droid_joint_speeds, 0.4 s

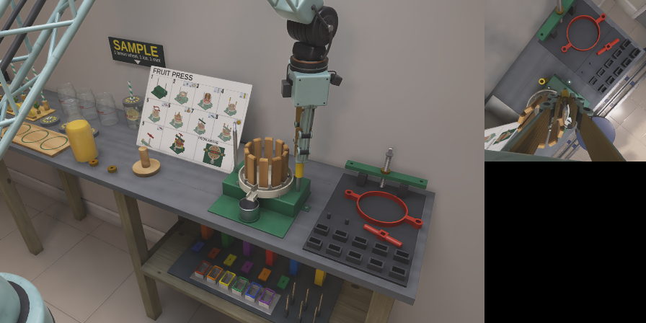R joints 22 39 97 0 45 36, 771 -301 184, -1 0 -100, -85 -53 0, 21. Torso joints 152. Camera -55 -586 737, 72 41 -56, 48 -88 -2

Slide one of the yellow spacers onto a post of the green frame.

[0.00, 0.12, 0.06, 0.00, -0.19, 0.00, 0.90, 0.000]
